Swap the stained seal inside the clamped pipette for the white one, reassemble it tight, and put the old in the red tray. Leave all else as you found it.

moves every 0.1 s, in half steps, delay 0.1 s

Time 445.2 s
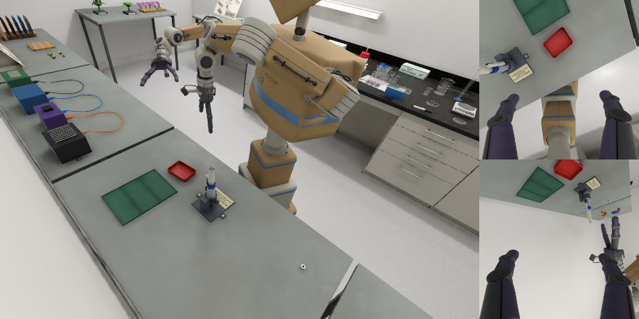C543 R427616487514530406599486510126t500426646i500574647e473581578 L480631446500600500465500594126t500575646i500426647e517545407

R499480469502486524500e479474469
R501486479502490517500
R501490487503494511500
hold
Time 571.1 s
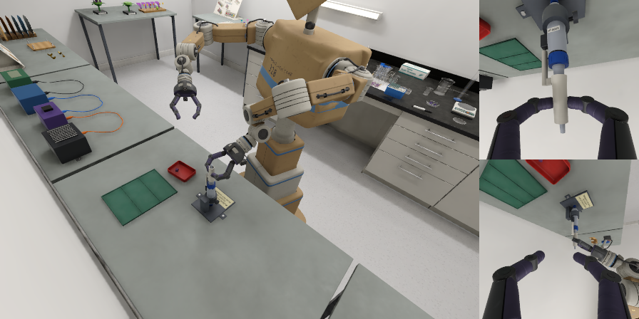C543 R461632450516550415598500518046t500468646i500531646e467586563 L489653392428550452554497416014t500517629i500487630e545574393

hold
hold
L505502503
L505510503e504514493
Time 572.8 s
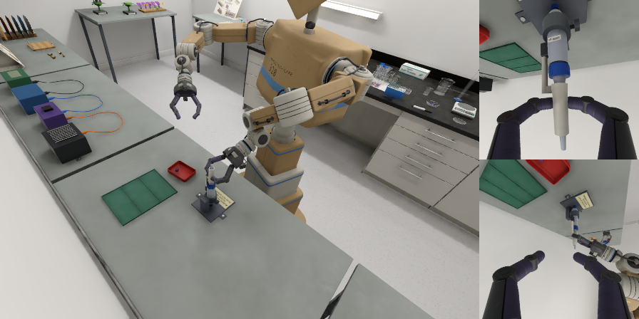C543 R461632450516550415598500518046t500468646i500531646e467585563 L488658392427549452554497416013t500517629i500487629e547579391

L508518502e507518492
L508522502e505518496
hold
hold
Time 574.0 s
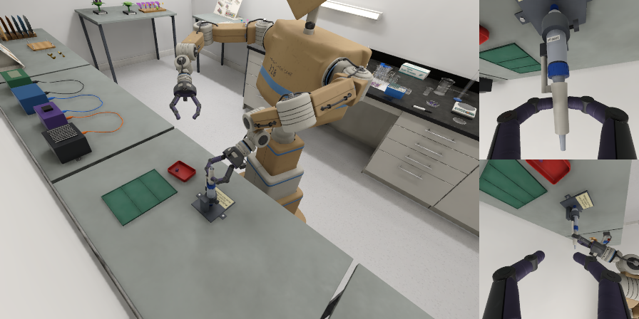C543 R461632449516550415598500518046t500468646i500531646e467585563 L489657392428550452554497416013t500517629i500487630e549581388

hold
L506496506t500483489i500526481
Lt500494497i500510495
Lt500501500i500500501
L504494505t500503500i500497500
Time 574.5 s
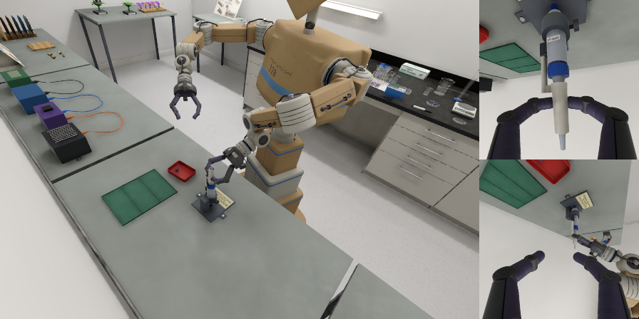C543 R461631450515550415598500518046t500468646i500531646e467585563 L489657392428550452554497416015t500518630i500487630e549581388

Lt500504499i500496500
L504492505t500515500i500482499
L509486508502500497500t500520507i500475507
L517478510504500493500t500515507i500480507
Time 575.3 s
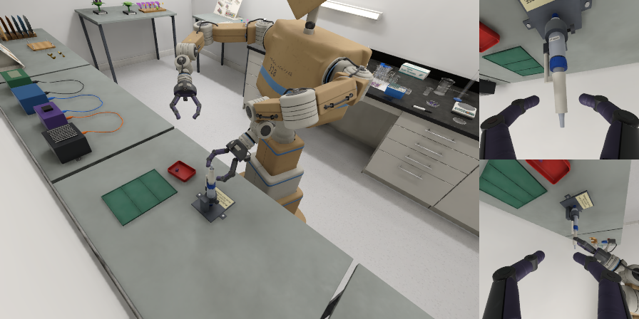C543 R461632450516550415598500518046t500468646i500531646e467585563 L494649395433560456553497415062t500539638i500460640e551569386

L545418510521510468500i500488505
L545416510522512467500
L539424509520512470500
L531438507517510475500t500501500
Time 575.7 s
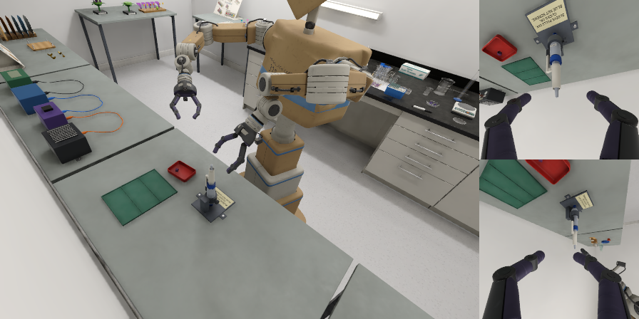C543 R461632450516550415598500518046t500468646i500531646e467585563 L503634397445578470546499411092t500554646i500446647e566552378

L522454506511508481500
L515466506508506486500
L509480505
L505490503502500497500
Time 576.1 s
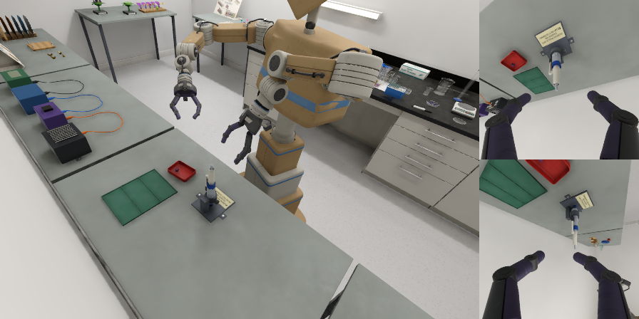C543 R461632450516550415598500518046t500468646i500531646e467585563 L507626398454586479542500409092t500555646i500446647e572547377

hold
hold
hold
hold
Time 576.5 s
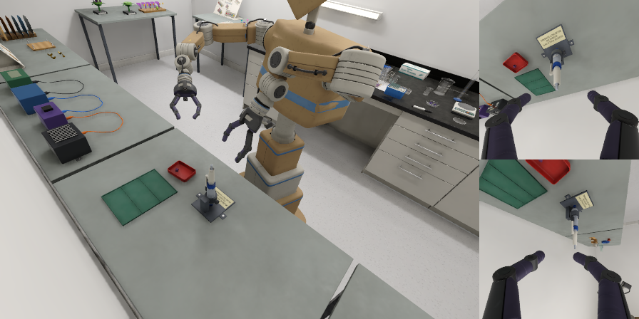C543 R461632450516550415598500518046t500468646i500531646e467585563 L507626398455587479542500409092t500555646i500446647e572547377

hold
L502498501
hold
hold
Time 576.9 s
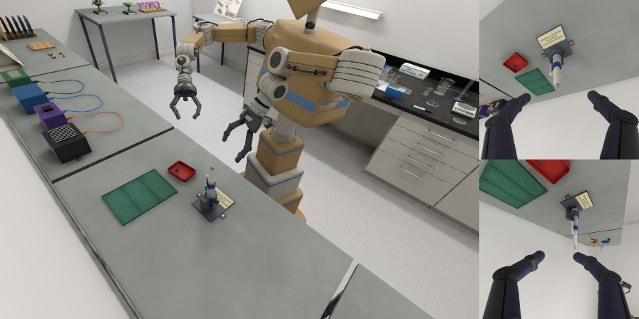C543 R461632450516550415598500518046t500468646i500531646e467585563 L507626398455587479542500409092t500555646i500446647e572547377

L502498501
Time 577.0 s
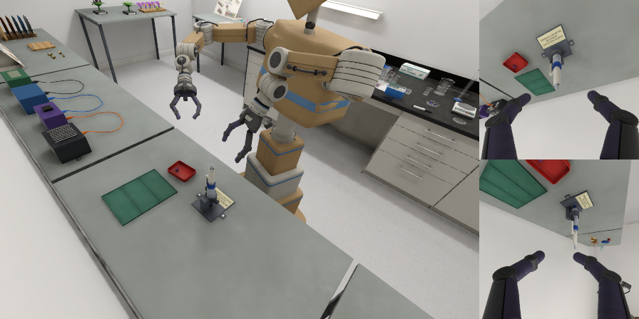C543 R461632450516550415598500518046t500468646i500531646e467585563 L507626398455587479542500409092t500555646i500446647e572547377

hold
hold
hold
hold
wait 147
done
